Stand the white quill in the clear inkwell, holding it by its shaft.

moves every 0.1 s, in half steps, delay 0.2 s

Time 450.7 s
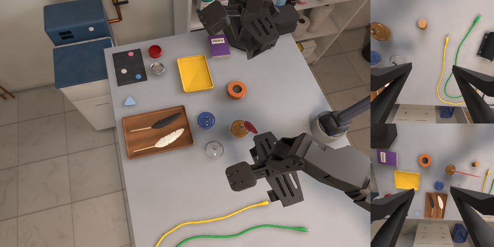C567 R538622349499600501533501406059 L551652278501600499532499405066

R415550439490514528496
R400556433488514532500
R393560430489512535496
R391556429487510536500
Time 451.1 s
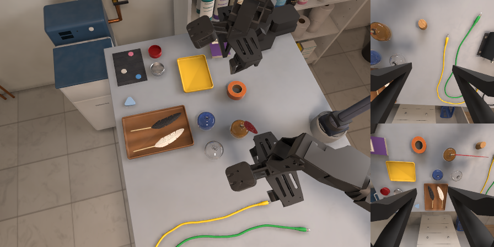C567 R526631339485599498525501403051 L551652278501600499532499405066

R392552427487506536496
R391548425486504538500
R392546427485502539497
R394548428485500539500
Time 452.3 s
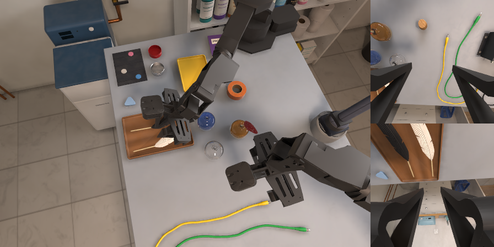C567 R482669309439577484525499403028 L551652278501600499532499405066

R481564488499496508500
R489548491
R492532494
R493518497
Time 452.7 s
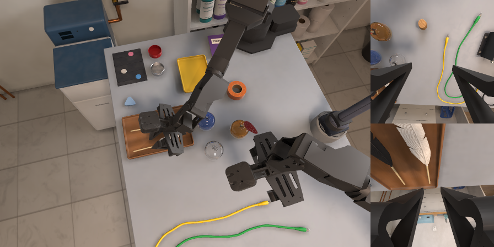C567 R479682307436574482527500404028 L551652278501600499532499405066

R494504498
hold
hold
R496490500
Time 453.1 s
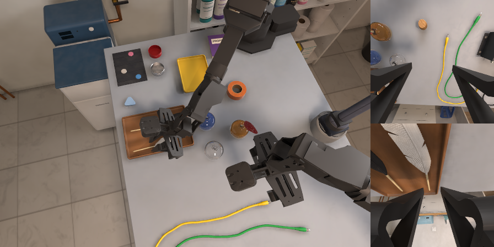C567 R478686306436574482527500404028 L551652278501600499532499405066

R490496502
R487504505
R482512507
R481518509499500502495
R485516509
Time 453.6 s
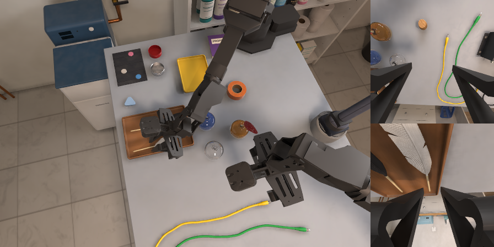C567 R478687307436574481528500404028 L551652278501600499532499405066

R489512504497500501493
R496506500
R496502498
hold
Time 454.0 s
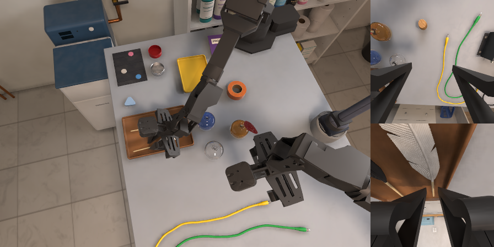C567 R476691308436574482527500404017 L551652278501600499532499405066

hold
hold
R496492498499500502484
hold
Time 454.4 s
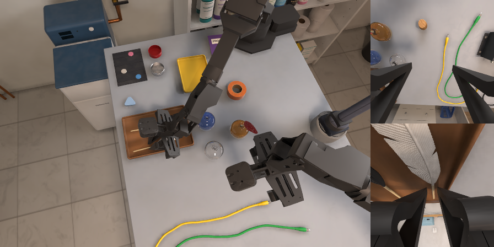C567 R476692308436574481527500404017 L551652278501600499532499405066

hold
hold
hold
hold
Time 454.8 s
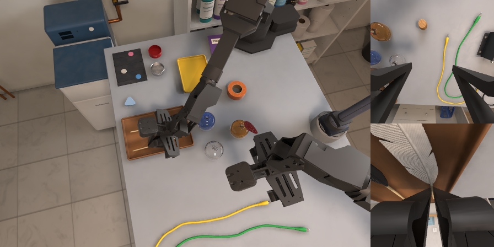C567 R476692309435574482527500404003 L551652278501600499532499405066

R499446493495502502500
R497404492490504502500
R502372496486508496500
R505350498478514491500
R515358504476520481500
R525382513475524472500
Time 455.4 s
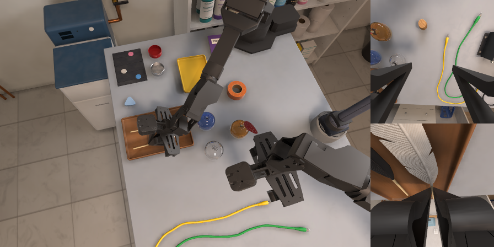C567 R477687309437576483525500403003 L551652278501600499532499405066

R533406514475526467500
R540420513474524465500
R544430508475524463500
R546438505475524461500
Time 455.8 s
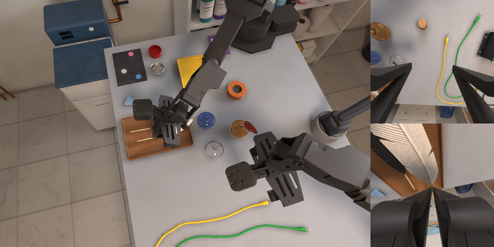C567 R482676312449584484511488401003 L551652278501600499532499405066

R549442502477524462500
R551444498477524462500
R552444496477522462500
R553444494477522462500
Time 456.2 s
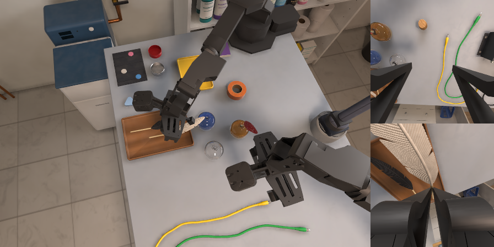C567 R490674314467593483494480402003 L551652278501600499532499405066

R551442492478522460500
R552442490478520460500
R555442489478520460500
R556442487478520460500
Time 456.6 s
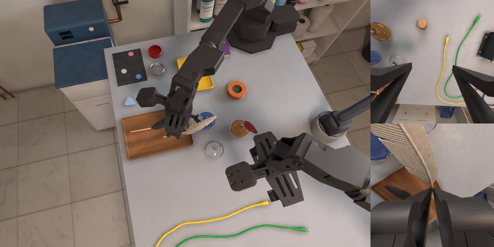C567 R500673314490597478475477406003 L551652278501600499532499405066

R558442488479520458500
R559446490481518457500
R557448490484516456500
R555448489484516456500
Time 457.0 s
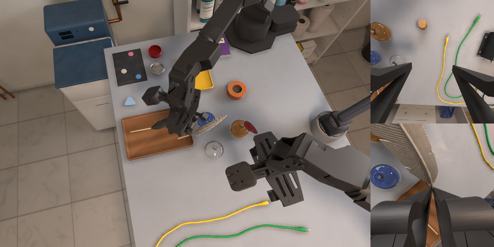C567 R508671312508596472461477411003 L551652278501600499532499405066

R553448488484516456500
R551452487485518454500
R549454488485516454500
R547456487487516455500
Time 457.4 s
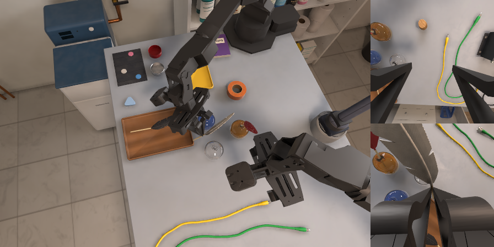C567 R518668310531588464447485417003 L551652278501600499532499405066

R540464489488514458500
R535474489490514463500
R526490490491512470500
R519506491493510475500
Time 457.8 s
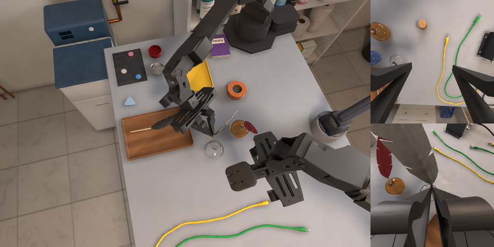C567 R525665309548577457438495422003 L551652278501600499532499405066

R512514492495506482500
R506518496496504489500
R502510496
hold
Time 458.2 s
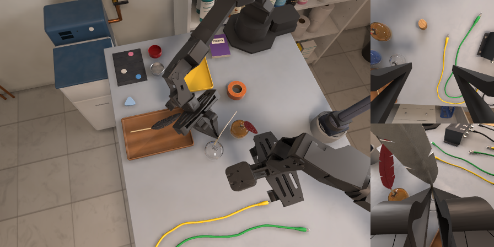C567 R528667308555570454435501424003 L551652278501600499532499405066

hold
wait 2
R499494497496500498500
R502498496495500496500
R502502496
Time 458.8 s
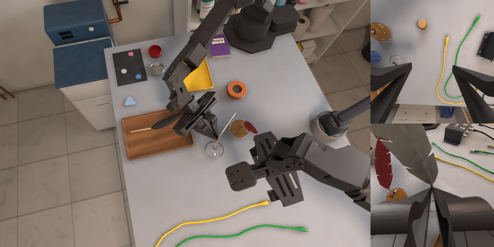C567 R528669308555570453434501425003 L551652278501600499532499405066

R501506498
R499506497
R499506497
R499506497
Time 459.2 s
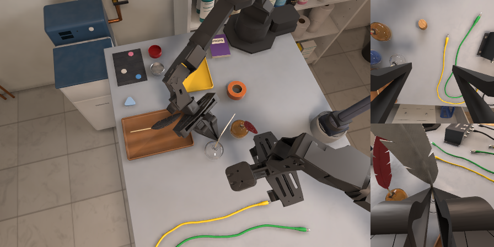C567 R528671308556568453435502424003 L551652278501600499532499405066

R499506497
R499506497
R499506497498500499500
R499508497
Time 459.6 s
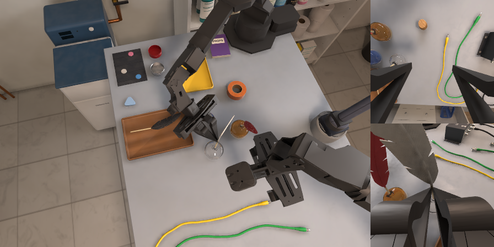C567 R528673308556568453435502424003 L551652278501600499532499405066

R499508497
R499506497
R499506497
R499506497
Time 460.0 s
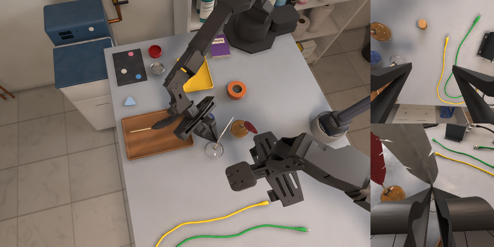C567 R528676308557568454435502424003 L551652278501600499532499405066

R499508497
R499508497
R499508497
R497506497
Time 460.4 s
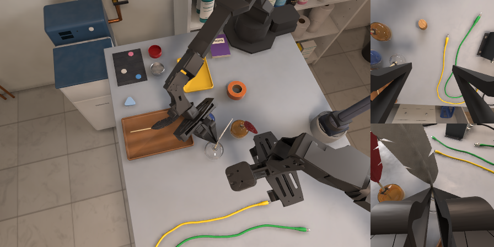C567 R528678308557568454435502424003 L551652278501600499532499405066

R498506495
R497506497
R499506497
R499504497
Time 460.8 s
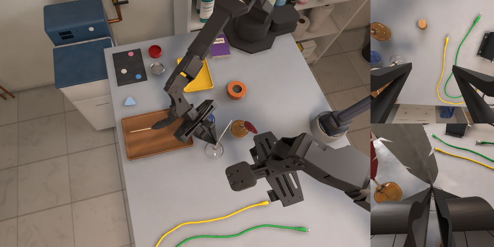C567 R528680308557568454435502424003 L551652278501600499532499405066

R497504497
R497502497
hold
hold
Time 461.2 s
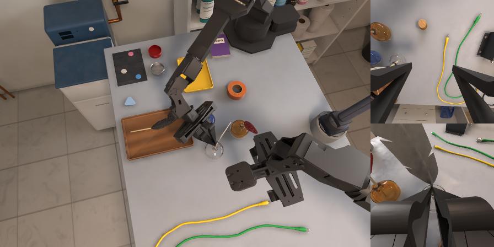C567 R528683308557568454435502424003 L551652278501600499532499405066

hold
R498478495495500502500
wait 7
R498478495495500502521
hold
hold
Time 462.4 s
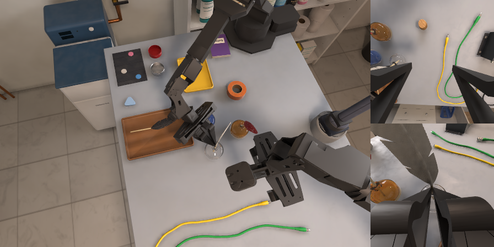C567 R528683308557568454435502424003 L551652278501600499532499405066

hold
hold
hold
R495478496495500502513
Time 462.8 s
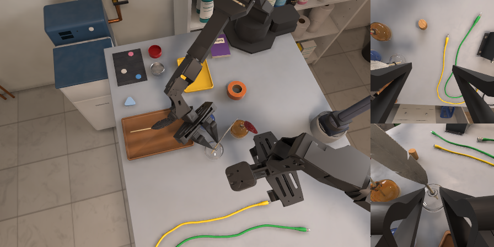C567 R528683308557568454435502424024 L551652278501600499532499405066

R488478503496500500500
R476476516496500498521
R457468529
R439456541497502501518
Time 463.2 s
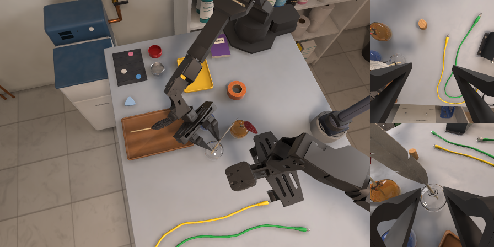C567 R528683308557568454436502424041 L551652278501600499532499405066

R422444554
R416430560494502504507
R419422557
R426420551491500507500
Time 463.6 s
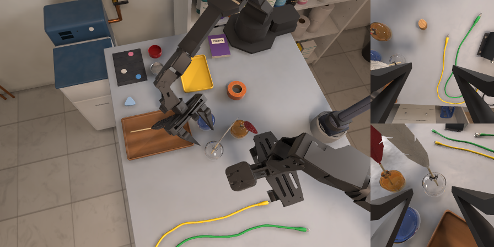C567 R519681317559567455435506424066 L551652278501600499532499405066

R443428536
R458436526
R475446513
hold
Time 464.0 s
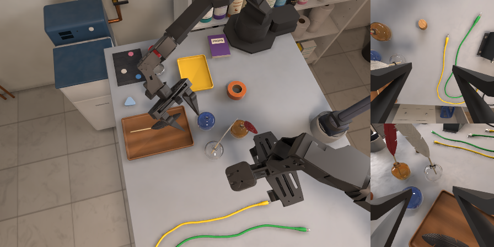C567 R510676324559567454435506425066 L551652278501600499532499405066

hold
hold
hold
hold
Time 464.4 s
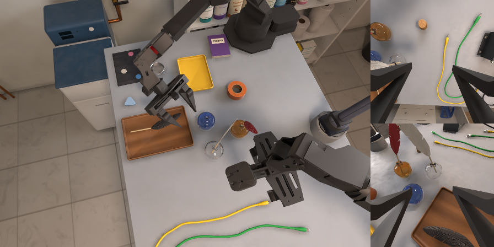C567 R508675326559567454435506424066 L551652278501600499532499405066

hold
hold
hold
hold
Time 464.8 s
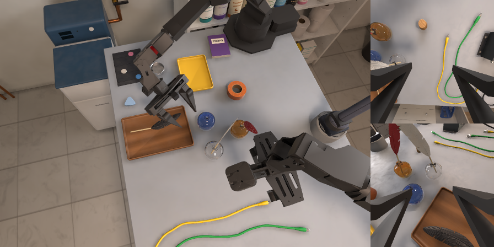C567 R508675326559567454435506424066 L551652278501600499532499405066

hold
hold
hold
hold
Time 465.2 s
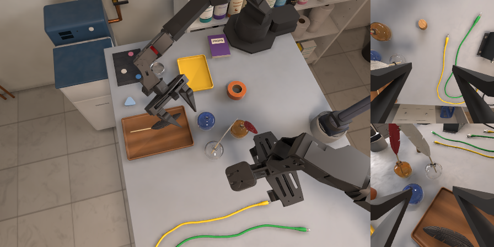C567 R508675326559567454435506424066 L551652278501600499532499405066

done
